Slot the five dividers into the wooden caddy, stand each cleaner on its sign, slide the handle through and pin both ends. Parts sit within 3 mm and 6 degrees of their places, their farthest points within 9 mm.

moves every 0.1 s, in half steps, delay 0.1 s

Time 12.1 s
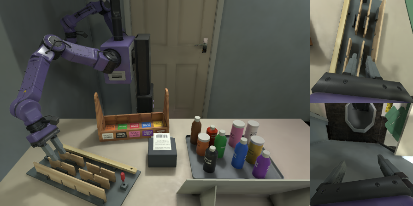C530 R368588566500600500523500403094e408514637 L403637388540590483461500408029e380549472

L499554498e491534490
L502556499e493532490
L500550500e493532490
L500534500
L501520502
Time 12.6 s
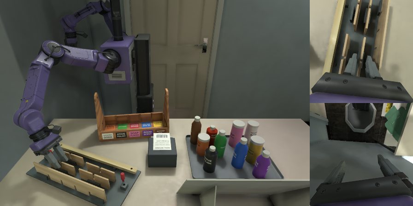C530 R368588565500600500523500403094e408514637 L403647388541590483460500408029e379556470

hold
hold
hold
hold
L500498500500500500471
hold
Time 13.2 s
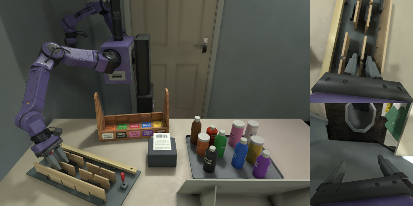C530 R368588565500600500523500403094e408514637 L403648388541590483460500408017e379556470

hold
hold
L500484500
L500458500
L508432506500492500500
L523412516500480500500
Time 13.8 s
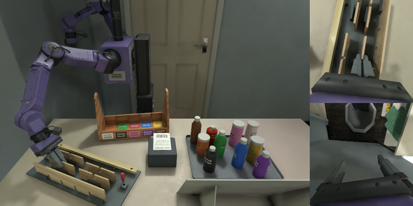C530 R368588565500600500523500403094e408514637 L403645388541590483460500408009e379553471

L540414530500468500500
L553430539500458500500
L558450544500452500500
L562466545500448500500e504486507
L563476547500448500500
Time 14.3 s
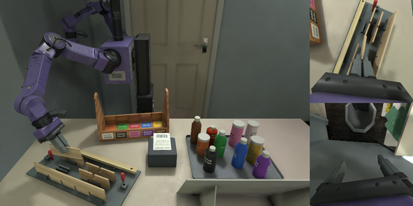C530 R368588566500600500523500403094e408514637 L411631394543590492483500401009e381546474

L561484547500448500500
L562488549502448499500
L562492549502448499500
L559492548502448499500
L554494551500448500500
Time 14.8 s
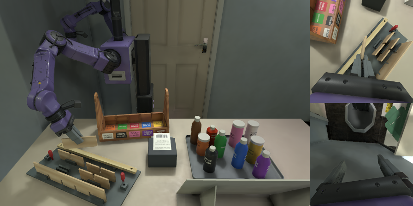C530 R368588566500600500523500403094e408514637 L424628404543590508519500402009e383544474

L550494552499448498500
L545496558499448498500
L542496561502446499500e505496496
L538496562502448499500
L534494563502448499500
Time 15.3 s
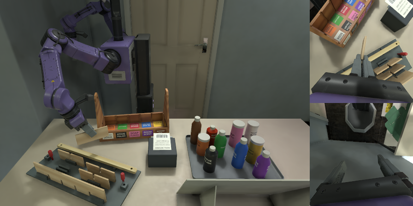C530 R368588566500600500523500403094e408514637 L433627415537590523553500415009e385542473

L530494564500448500500
L529494567500448500500
L525494568500448500500
L523496568500448500500
L521494569500448500500
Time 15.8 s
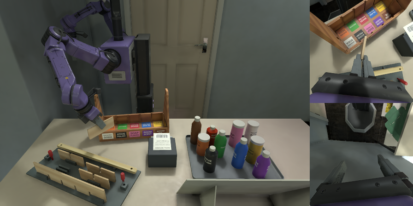C530 R368588566500600500523500403094e408514637 L439626428527590534579500439009e387539474

L519496569500448500500e504490507
L518494572502448499500e502490508
L514496573502448499500e504490507
L514496573502448499500e506488507
L512498573500448500500e507488509
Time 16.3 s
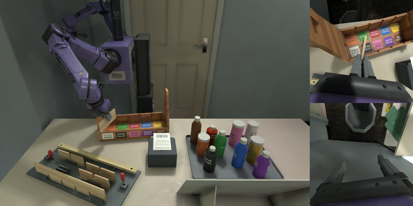C530 R368588565500600500523500403094e408514637 L442625442513590542596500471009e387537476

L512500573500448500500e508488506
L513508567500450500500e508492500
L510520559500456500500e510498491
L509530545502468499500e508504485
L505536526e507508481
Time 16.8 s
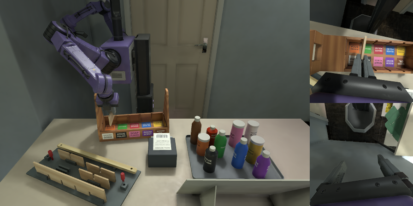C530 R368588566500600500523500403094e408514637 L445627455498590543600500505009e389535476

L501532512500492500500e506510484
hold
hold
hold
hold
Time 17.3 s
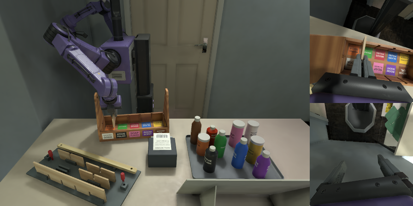C530 R368588565500600500523500403094e408514637 L445632458496590544599500510009e390537474

hold
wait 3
L500506500
L499514498
L499520498
L499524498
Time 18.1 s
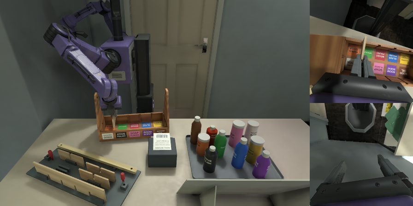C530 R368588566500600500523500403094e408514637 L445633457496590543599500510009e390537473

L500532500
L500542500
L500550500
L500556500
L500556500
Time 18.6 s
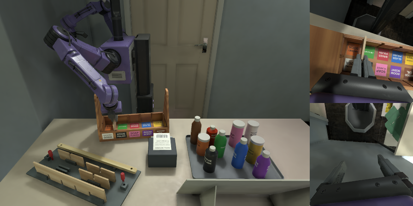C530 R368588566500600500523500403094e408514637 L445642457496590544599500510009e392540468

L500550500
L500536500
hold
hold
hold
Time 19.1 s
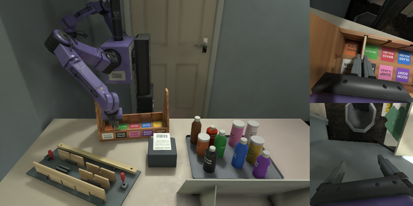C530 R368588566500600500523500403094e408514637 L445648457496590543599500510009e394542464

hold
hold
L501500502500500500511
hold
hold
L500500500
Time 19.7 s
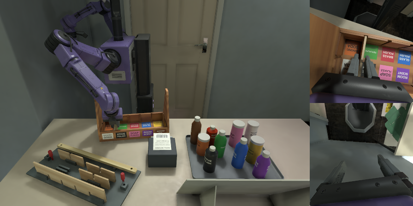C530 R368588565500600500523500403094e408514637 L445648457496590543599500510020e394543465

L500486500
L500460500e487488520
L503440482498494501500e490482524
L511432451496484499500e505484509
L519440418491472498500e525494487
L528456392491462498500
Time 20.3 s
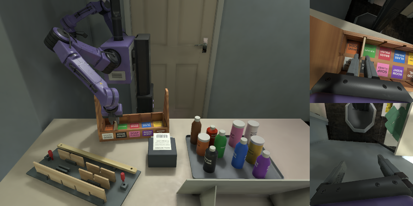C530 R368588566500600500523500403094e408514637 L446640453494591542599500515020e393540467

L533470379489456497500
L533480372489454497500
L528486372488454495500
L518488372488454495500
L508490371488454493500e542524463
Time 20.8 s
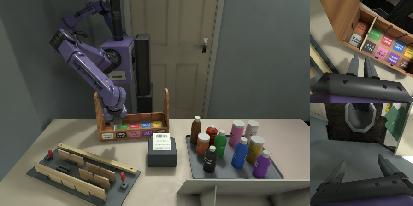C530 R368588565500600500523500403094e408514637 L452634429485594532590500543020e405542458

L495490371488454493500e535524469
L485490371487454491500e528524474
L475490372487452491500e527524476
L466488372489452491500e523526479
L460488372489452491500
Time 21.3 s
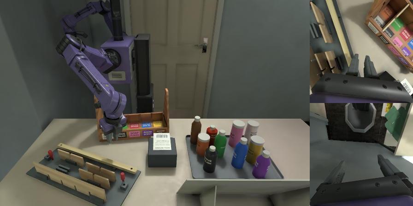C530 R368588565500600500523500403094e408514637 L450632404482596520572499569020e411547452

L454490374489454491500
L448492375489454491500
L450502387491458490500
L456518402493462491500
L468530430494472493500
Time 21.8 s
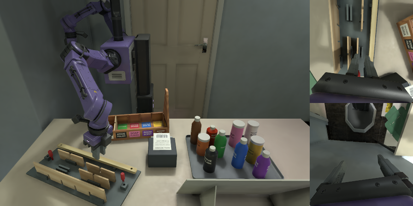C530 R368588565500600500523500403094e408515637 L442630380485598509548499588020e416555447

L482538457
L492532479
hold
L498508499
hold
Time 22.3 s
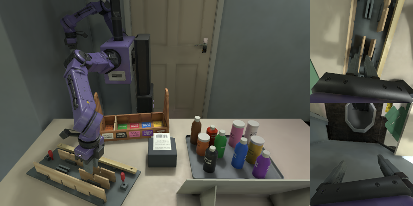C530 R368588565500600500523500403094e408515637 L439636373486599506539500592020e418560445

hold
hold
L500514500
L499528502
L499544502
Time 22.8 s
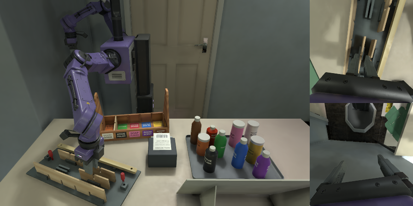C530 R368588566500600500523500403094e408515637 L438638373486599506539500592020e418560445

L499552502
L500552500
L500548500
L501534502
L501518502
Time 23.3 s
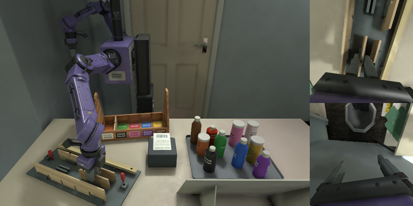C530 R368588565500600500523500403094e408515637 L438648373486599506540500592020e419564444

hold
hold
hold
L500500500500500500480
hold
hold
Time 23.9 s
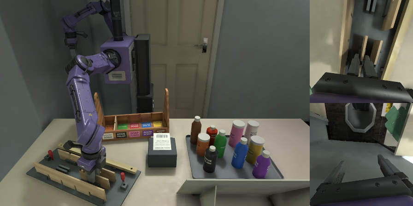C530 R368588565500600500523500403094e408515637 L438649373486599506539500592005e419565444

hold
L500484500
L500460500
L505430511500504500500
L515408533500512500500e471444523
L528406563500522500500
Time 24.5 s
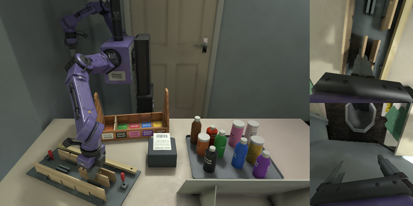C530 R368588565500600500523500403094e408515637 L439642374486599506540500591005e417560445

L543420594500532500500
L551442616502540499500
L559462631502544499500
L561476637502548499500e459450545
L564484640502548499500e461460540
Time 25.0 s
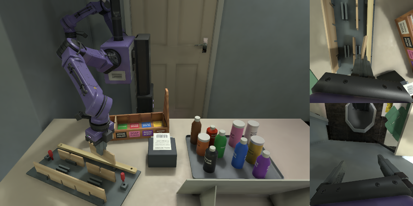C530 R368588566500600500523500403094e408514637 L448629393488599508560501580005e408545454

L565488642502550499500e465470537
L563490642502550499500e471474531
L565492642502550499500e475480528
L565492642502550499500e480484524
L564492640502548499500e485488519
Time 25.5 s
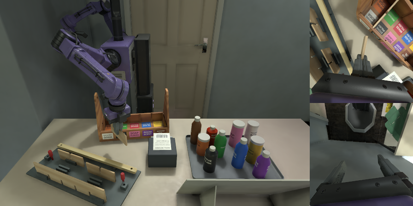C530 R368588565500600500523500403094e408514637 L459627417491599511581501558005e403541460

L564492640502548499500e487492514
L564492640502548499500e492496508
L564496640502550499500e498500501
L559504629502546499500
L552520610502540499500
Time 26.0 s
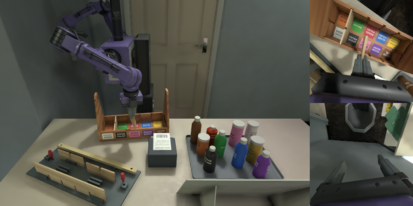C530 R368588566500600500523500403094e408514637 L472625447496599513597501525005e401539462

L537532579502528499500
L522538548
L510534522
L505522509501504498500
hold
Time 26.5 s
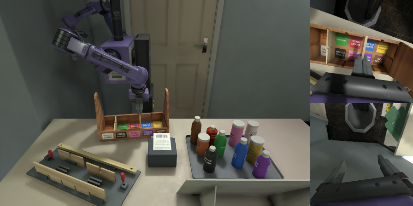C530 R368588565500600500523500403094e408514637 L478631460498599515599501511005e404540460

hold
hold
hold
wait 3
L500506500500498500500
L499512498
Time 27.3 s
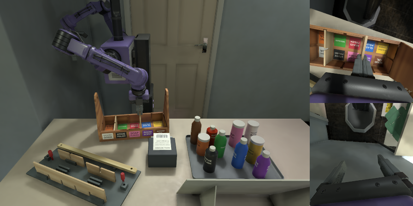C530 R368588566500600500523500403094e408514637 L478632460499599515600500510005e404541459

L499520498
L499524498
L500532500
L500542500
L500550500
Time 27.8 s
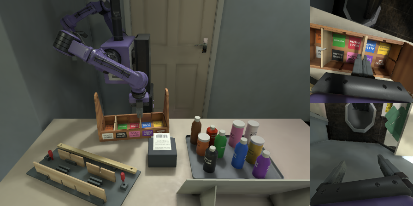C530 R368588566500600500523500403094e408514637 L478638460499599515599500511005e406542457

L500556500
L500556500
L498550501e517524481
L501534502
L500518500
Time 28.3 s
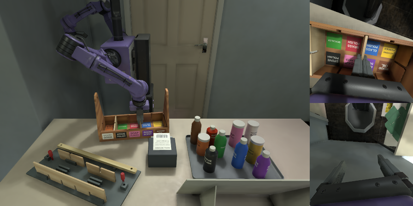C530 R368588565500600500523500403094e408514637 L478648460499599515599500510005e410546453

hold
L500502500
hold
hold
L500500500501500502524
hold
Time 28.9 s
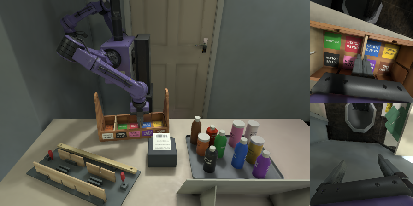C530 R368588566500600500523500403094e408514637 L478649460498599515599500510016e410546453

hold
L500500500500500500500
L500486500
L500460500
L489440484502494499500
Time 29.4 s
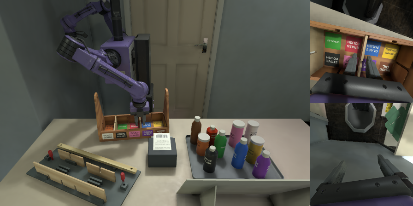C530 R368588565500600500523500403094e408514637 L478647460498599515599500510029e410546454

L471436454502482499500
L450444425504470501500
L435458400504462501500
L425470388507458502500e475488522
L422478383507456502500e485494513
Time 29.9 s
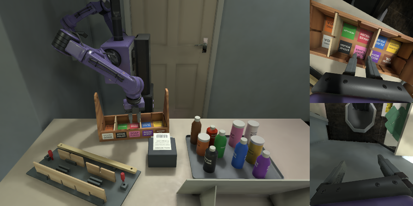C530 R368588566500600500523500403094e408514637 L469636446495598517596500529029e403541460

L418482384507454502500e491498507
L411484388505454503500e495496505
L400486395505452505500e498494507
L390486404504452505500e496492507
L382486413504452505500e494492510
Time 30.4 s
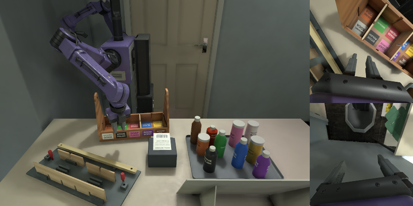C530 R368588565500600500523500403094e408515637 L451633424488598519582499557029e401540461

L376486420504452505500e491490513
L372486428504452505500e491492513
L369486433504452505500e489494513
L366486438504454507500e489496511
L365488442504454507500
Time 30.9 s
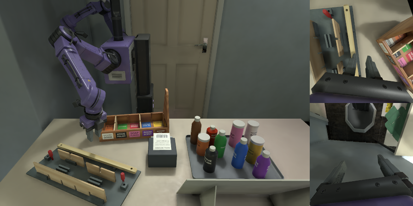C530 R368588566500600500523500403094e408515637 L426630409479597516560500580029e399539464

L376500450502458508500
L394516457502464506500
L425528469501474504500
L455536481501484502500
L481532493
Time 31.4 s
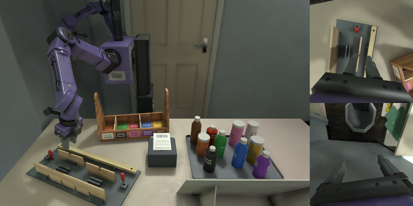C530 R368588566500600500523500403094e408514637 L407633401473596512541499591029e397540464

hold
hold
L500502500
hold
hold
L500514500
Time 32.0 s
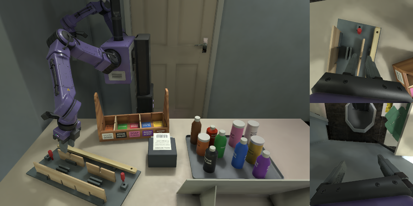C530 R368588566500600500523500403094e408515637 L406636400473596512539500592029e397542463

L501530502
L501544502e496522487
L501552502e495528483
L500554500
L500550500
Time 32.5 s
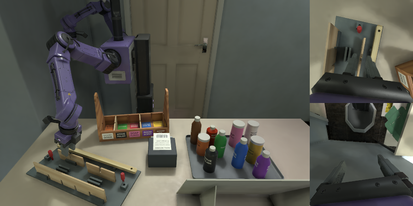C530 R368588565500600500523500403094e408514637 L406643401473596512540500592029e397545460

L500534500498500501500
L501518502
hold
hold
hold
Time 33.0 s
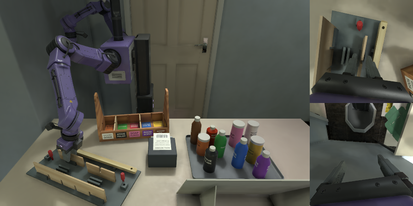C530 R368588566500600500523500403094e408514637 L406648401473596511539500592029e397547459

hold
L502500499500500500471
hold
hold
L500502500
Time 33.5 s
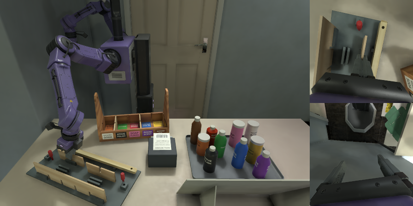C530 R368588566500600500523500403094e408514637 L406648401473596511540500592005e397547459

L500496500
L500476500
L505452503500502500500
L527432513500512500500
L556426528500522500500
L585432543500534500500e513468515
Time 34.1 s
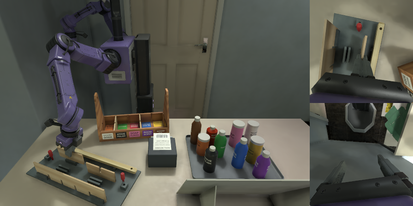C530 R368588565500600500523500403094e408514637 L408641401473596512542501591005e398543462

L606444553502542499500e515474510
L616456557502546499500e516482504
L619462560502548499500e517484501
L614464566502548499500e515486502
L610466573502548499500e510488506
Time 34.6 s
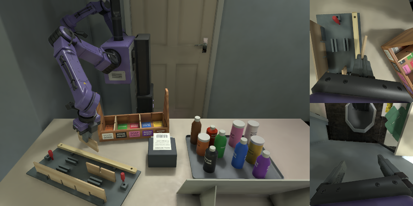C530 R368588565500600500523500403094e408514637 L429631412478596519566501575005e401538463

L602466582502548499500e501488510
L592468591502548499500
L580468600500548500500
L572468609500550500500
L564470617500550500500e470488533
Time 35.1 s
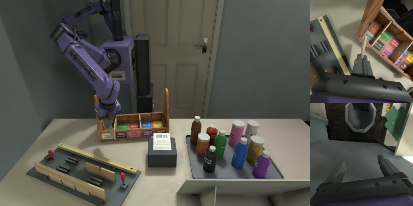C530 R368588565500600500523500403094e408514637 L446625427484596525585501553005e401536465

L559476621501550498500
L555492622501548498500
L551510616502546499500
L543534596502538499500
L532554570502528499500
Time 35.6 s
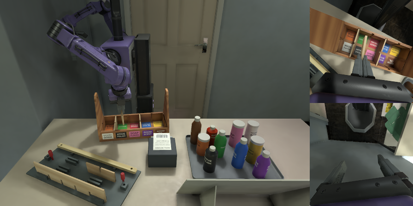C530 R368588566500600500523500403094e408514637 L459622452494596528598501519005e395534472

L520558540e502520479
L509550518
L502532506
hold
L501506502
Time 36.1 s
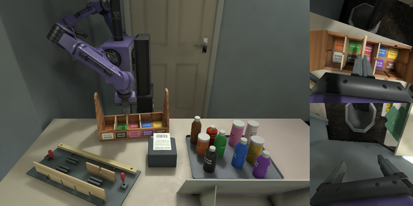C530 R368588565500600500523500403094e408515637 L462631458497595530599500510005e396536468

hold
hold
hold
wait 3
L498506501
L498512501
